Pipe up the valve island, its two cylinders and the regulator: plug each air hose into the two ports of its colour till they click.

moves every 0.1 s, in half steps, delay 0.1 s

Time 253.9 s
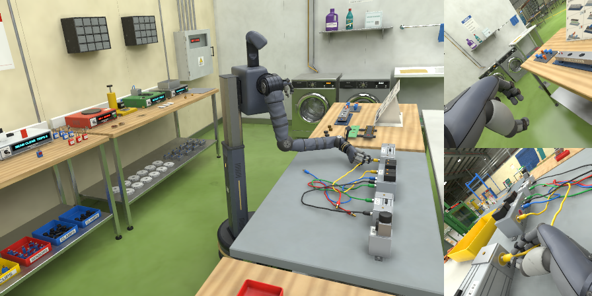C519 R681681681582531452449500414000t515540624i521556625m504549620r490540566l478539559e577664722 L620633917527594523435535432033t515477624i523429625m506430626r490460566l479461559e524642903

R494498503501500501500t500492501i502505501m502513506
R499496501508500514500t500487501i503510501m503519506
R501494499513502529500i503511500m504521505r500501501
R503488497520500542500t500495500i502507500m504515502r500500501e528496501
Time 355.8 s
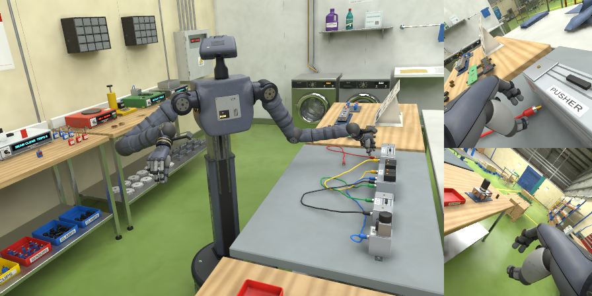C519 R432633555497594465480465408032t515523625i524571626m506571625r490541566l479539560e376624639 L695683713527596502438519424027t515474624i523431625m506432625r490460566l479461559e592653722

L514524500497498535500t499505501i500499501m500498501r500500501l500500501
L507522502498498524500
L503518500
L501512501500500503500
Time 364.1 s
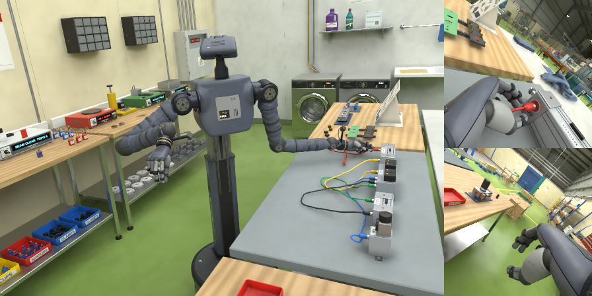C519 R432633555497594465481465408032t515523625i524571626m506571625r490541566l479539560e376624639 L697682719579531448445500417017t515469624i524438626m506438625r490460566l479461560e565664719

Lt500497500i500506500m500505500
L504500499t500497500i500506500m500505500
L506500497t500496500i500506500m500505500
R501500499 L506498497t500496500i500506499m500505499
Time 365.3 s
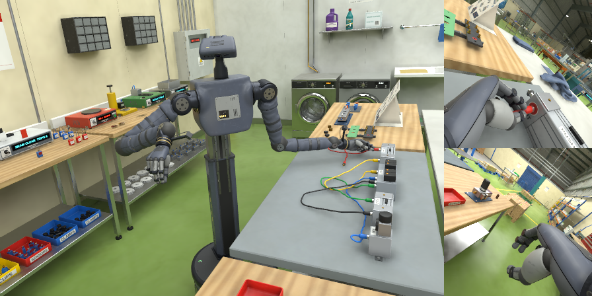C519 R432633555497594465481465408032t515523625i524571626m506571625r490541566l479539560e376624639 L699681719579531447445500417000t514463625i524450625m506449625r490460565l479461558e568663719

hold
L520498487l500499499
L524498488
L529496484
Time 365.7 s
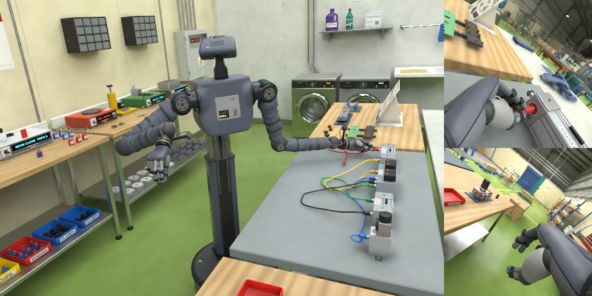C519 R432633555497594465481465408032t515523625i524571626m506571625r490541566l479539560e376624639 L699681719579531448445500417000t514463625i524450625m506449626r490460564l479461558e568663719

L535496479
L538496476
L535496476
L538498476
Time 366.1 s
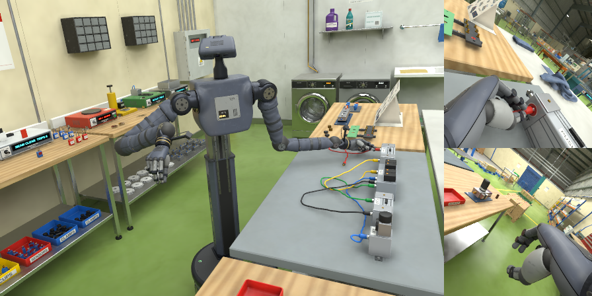C519 R431633555497594465480465408032t515523625i524571626m506571625r490541566l479539560e376624639 L700681719579531448445500417000t514464625i523451625m506449625r490460564l479460557e570663719

L538498476
R512500495 L539498474
hold
hold
hold
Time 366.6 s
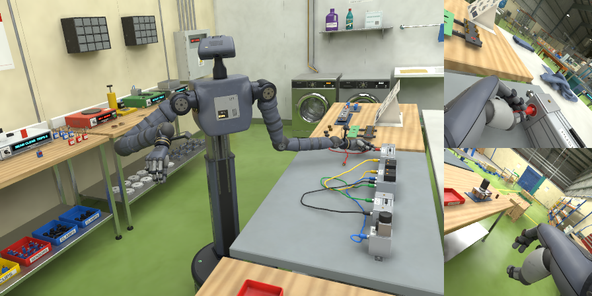C519 R431633555497594465480465408032t515523625i524571626m506571625r490541566l479539560e376623639 L701681719579532448445500417000t514464625i523452625m506450625r490460564l478460557e571663719

hold
L526498478
L516498482
L508498488
R507502496 L497500491m500505498
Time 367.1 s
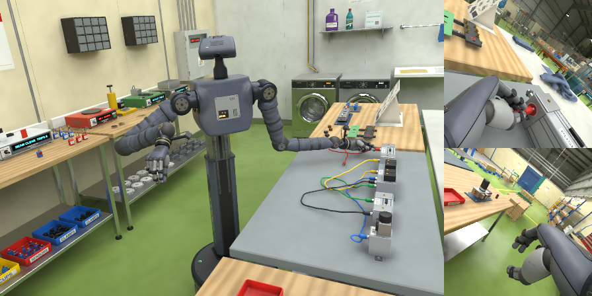C519 R431633555497594465480465408032t515523625i524571626m506571625r490541566l479539560e376623639 L700681719579531447445500417000t514463625i523451625m506449626r490460564l478460557e570663719

R504502496 L495500494
L495500494
L496500496t501492497r500499499
R501500499 L499500499500500500500
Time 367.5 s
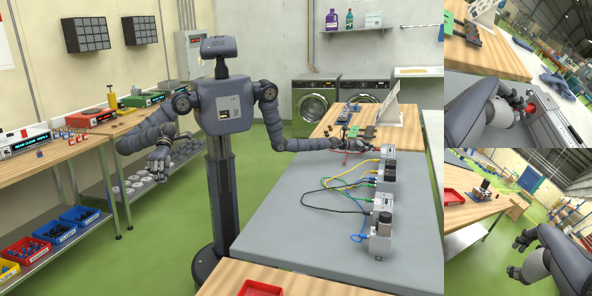C519 R432633555497594465480465408032t515523625i524571626m506571625r490541566l479539560e376624639 L699681719579530447444500417000t514461624i524448626m506447627r490460564l479460557e568663719

Lt501491497i498506498m500508496
Lt502490497i498506498
L499500499501500501500
R499500501 L500496497507500513500t501496498i500500499m500502497
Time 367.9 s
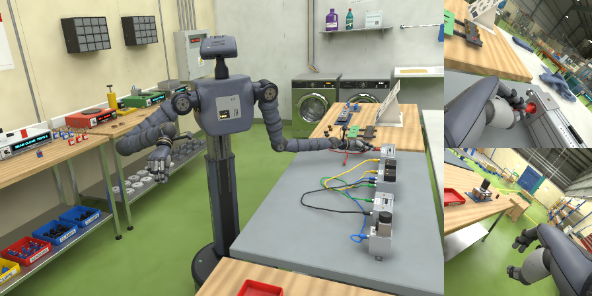C519 R432633554497594465480465408032t515523625i524571626m506571625r490541566l479539560e376624639 L699681719579531447445500417000t515461624i524449626m507447627r490459563l479460557e568663719

L502492496513502529500t500507500i501489501m500491499r500500502l500500501e512492524
L503488497520502542500t500515500i500484500m500484499l500501503e526486536
R500500500 L500486500524500546500t500516500i501481500m499484499e536482535
L491478503522504529500t500511500i499488499r500501501
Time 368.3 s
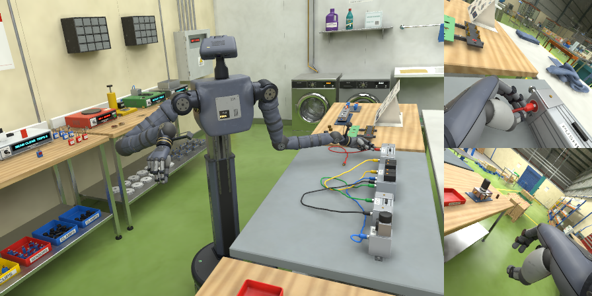C519 R432633555497594465481465408032t515523625i524571626m506571625r490541566l479539560e376624639 L699680719572549451445497417011t515466624i524441626m507439626r490459565l479460558e570662723

L481472504521508511500t500504500m500496500r500501501
L467464500534516504500i499499500
L455458496548522504500
L452462490555526509500m500501500
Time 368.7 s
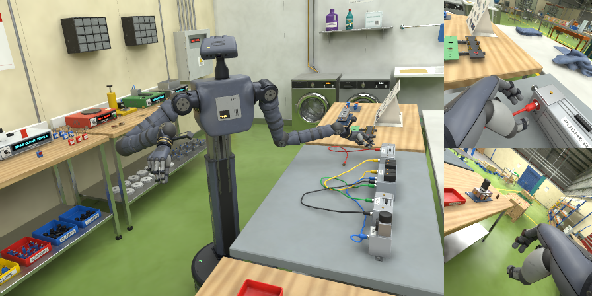C519 R433633554497594465481465408032t515523625i524571626m506571625r490541566l479539560e376624639 L695675719561568459440506420033t515477624i523429625m506429625r490460566l479461560e571659730

L455474484556526513500e491474561
L458482482553528516500
L458488482552528517500
L457492480550532519500
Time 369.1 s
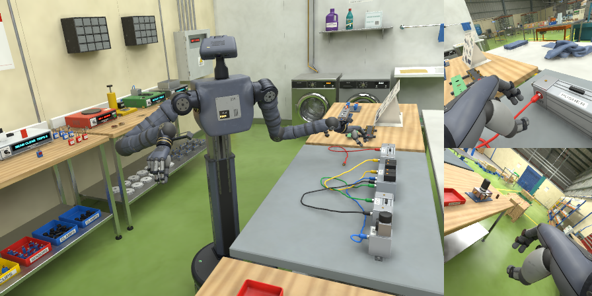C519 R432633554497594465481465408032t515523625i524571626m506571625r490541566l479539560e376624639 L684669717548585481424530442032t515477624i523429626m506430625r490460566l479461560e569654743

L453494479547536519500
L446500477540544517500e498450565
L440506474531550512500e486444570
L437514474521556505500e466442570
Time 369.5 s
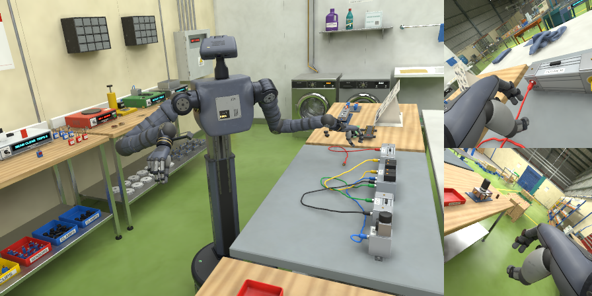C519 R432633554497594465481465408032t515523625i524571626m506571625r490541566l479539560e376624639 L673669713535594502409534477032t515477624i523429626m506430625r490460566l479461560e569646755

L436520475513560502500e455444564
L439530475511562500500e450458546
L447536476511558500500e459472530
L464540482511544503500e482478519
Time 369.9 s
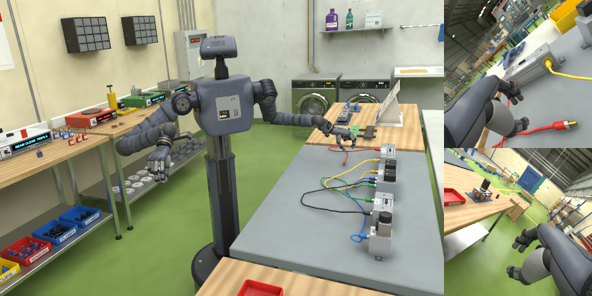C519 R432633555497594465481465408032t515523625i524571626m506571625r490541566l479539560e376624639 L659673708533594500408532522032t515477624i523429626m506430625r490460566l479461560e561635768

L482538489511528503500e501486510
L494522497507514502500e504494504
L499508499501504501500
hold
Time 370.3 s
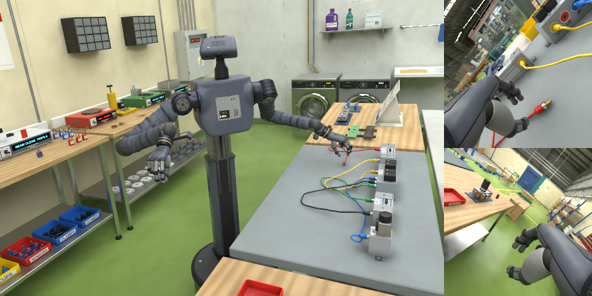C519 R432633554497594465481465408032t515523625i524571626m506571625r490541566l479539560e376624639 L654680705531595500416528546032t515477624i523429626m506430625r490460566l479461560e559632770

hold
L502510490500500511500t500498500i500503500m500502500e520504492
L505522479499500525500t500493499i500504499m500503499r500500499l500500499e542506486
L508528476499500534500t500498500i500502500m500502500r499500500l501500500e557502485
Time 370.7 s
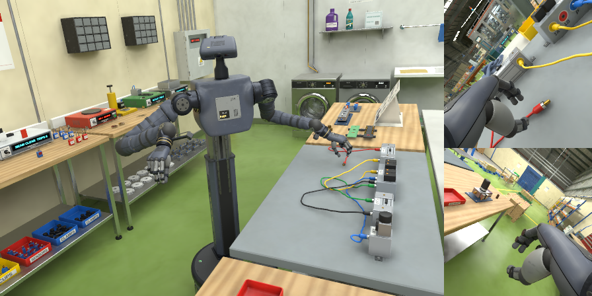C519 R432633555497594465481465408032t515523625i524571626m506571625r490541566l479539560e376624639 L653681704528596500415525546031t515476624i523430626m506430625r490460566l479461560e561632770

L506530480499500537500t501492499i500504499m500504499r500500499l500500499e554506482
L503528489500500530500t500502500i500499500m500499500r500500501l501500500e542506483
L502522493501500518500i500499500m500499500e529502490
L500518497500500508500t499504501
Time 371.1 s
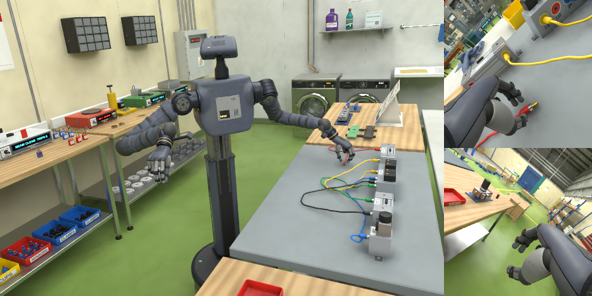C519 R433633554497594465481465408032t515523625i524571626m506571625r490541566l479539560e376624639 L654688700504600500411504546021t516470624i523434625m506434625r490460565l479461559e571634766

L500512500
L500506500
hold
hold
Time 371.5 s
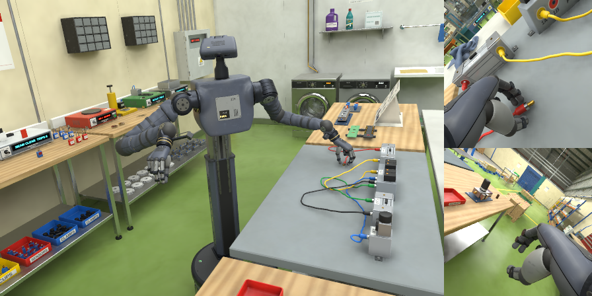C519 R432633554497594465481465408032t515523625i524571626m506571625r490541566l479539560e376624639 L654691700500600500411500546027t515474624i523432625m506432625r490460566l479461559e573634765

hold
Lt500494500i500504500m500504500
hold
Lt500494500i500504500m500504500
Lt500495500i500504500m500504500
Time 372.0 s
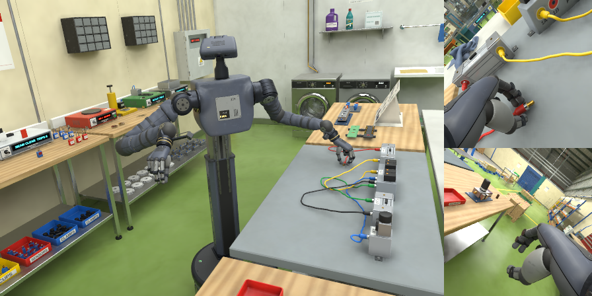C519 R432633554497594465481465408032t515523625i524571626m506571625r490541566l479539560e376624639 L654691700500600500411500546019t515470625i523435625m506435625r490460566l479461559e573634765

Lt500495500i500504500m500504500
Lt500495500i500504500m500504500
Lt500499499i500501500m500499500
Lt501489496i499504498m500504498r500500499l500500499
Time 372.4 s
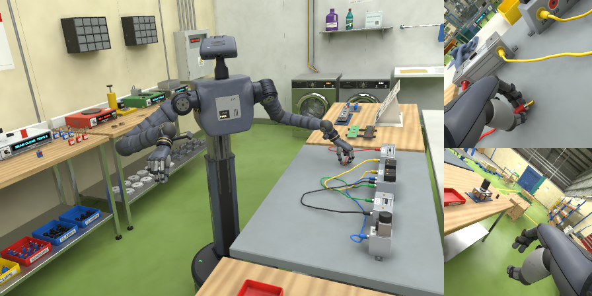C519 R432633554497594465481465408032t515523625i524571626m506571625r490541566l479539560e376624639 L654690700500600500411500546013t515467625i524438626m506439625r490460566l479461559e573634765

R500500500 Lt502478492i499509497m499509496r500500497l500500498
Lt503472488i498513495m499513494l500500497
Lm499513494r500500497
Li498514495r500500497l501500497
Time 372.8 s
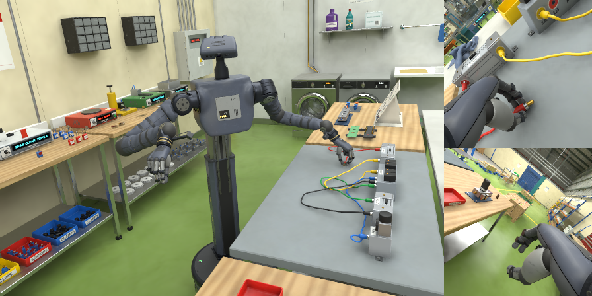C519 R432633554497594465481465408032t515523625i524571626m506571625r490541566l479539560e376624639 L654691700500600500411500546010t515464624i524439625m506439625r490460564l479461557e573634765

L501488501r500500497
L501468501m499514494r500500497l501499498
L502442496500498500500r500500497l500500498
L502418487499494499500e509498497
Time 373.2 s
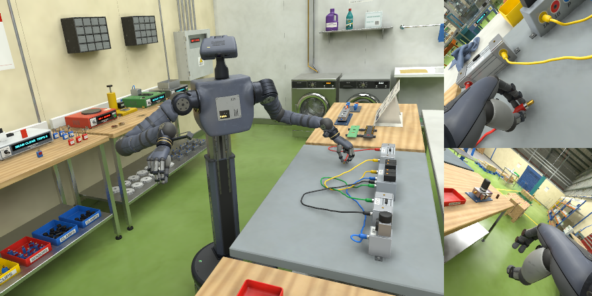C519 R432633554497594465481465408032t515523625i524571626m506571625r490541566l479539560e376624639 L654686700500600500411500545010t515464624i524439625m506439625r490460560l479460554e573633766

L504410472499482496500r500499498l500500498e508526476
L506416454496468490500e519544455
L513430438492456486500e532548443
L519448430491452484500r499499499l500499499
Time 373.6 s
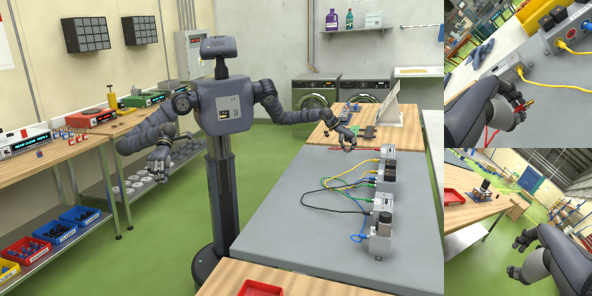C519 R432634555497594465480465408032t515523625i524571626m506571625r490541566l479539560e376624639 L655668692506600498405506529010t515464624i524439625m506439625r491460558l479460552e576637761

L518464428489452483500
L512474428487454480500
L500482429485454481500r500499499l500499499
L485488432484452485500
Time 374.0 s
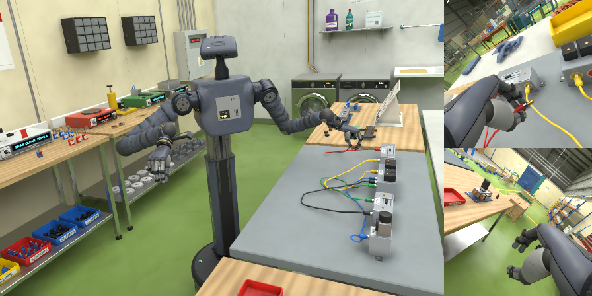C519 R432633554497594465481465408032t515523625i524571626m506571625r490541566l479539560e376624639 L659660677521597493402521493010t515464624i524439625m506439625r490459557l479459552e584647745

L473494435482452489500
L465500439482452492500t503475489r500498499l500499500e498534407
L464506444480452496500e493530405
L469512447480452502500e485528396
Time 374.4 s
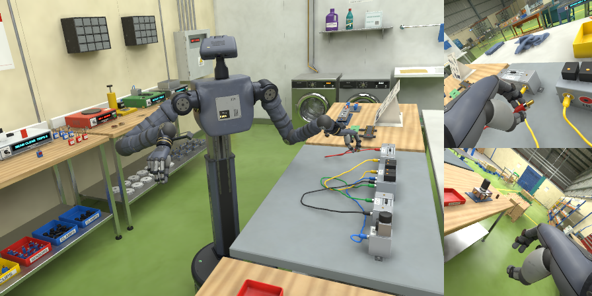C519 R432633554497594465481465408032t515523625i524571626m506571625r490541566l479539560e376624639 L653659663532594489414524456010t515464624i524439625m506439625r490457556l478458551e585656725

L476518445479452506500e466530379
L485524440480452508500e450524364
L491534440480452508500e451510371
L496544443480452505500
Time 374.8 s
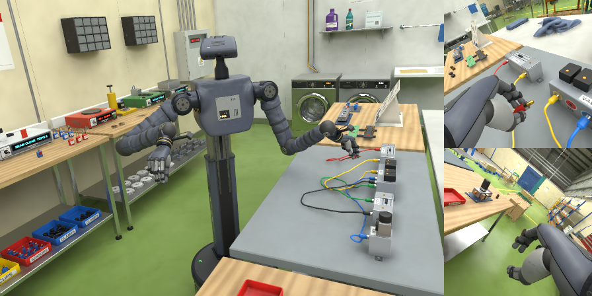C519 R432633554497594465481465408032t515523625i524571626m506571625r490541566l479539560e376624639 L648664650532594486435511425010t514464624i524439625m506439625r490457556l478458551e578662699

L502550455483460502500
L505550470487474501500
L506536486493486501500
L502516496
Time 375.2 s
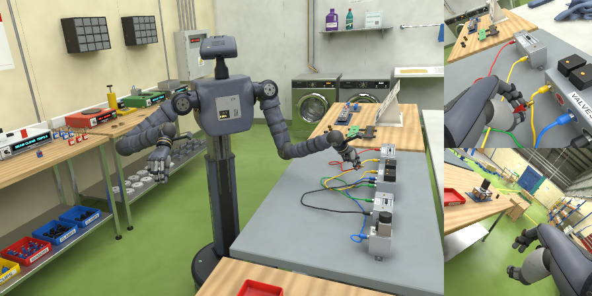C519 R432633554497594465481465408032t515523625i524571626m506571625r490541566l479539560e376624639 L649674642534593484456501410010t514464624i524439625m506439625r490457556l478458551e572661682

hold
L499500501
hold
hold
L514508495504500510500
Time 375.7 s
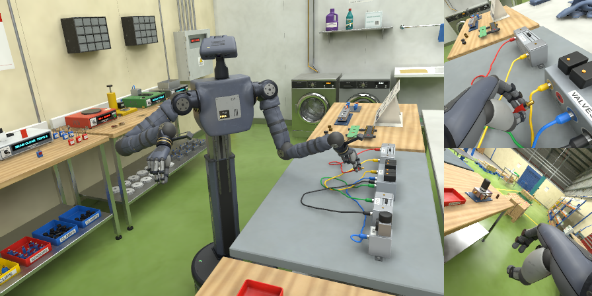C519 R432633554497594465481465408032t515523625i524571626m506571625r490541566l479539560e376624639 L649675641534593484457500410010t514464624i524439625m506439625r490457556l478458551e571661681

L527516488508498520500
L532516484510498526500
L532514484513498529500
L530510485513498529500e543460449
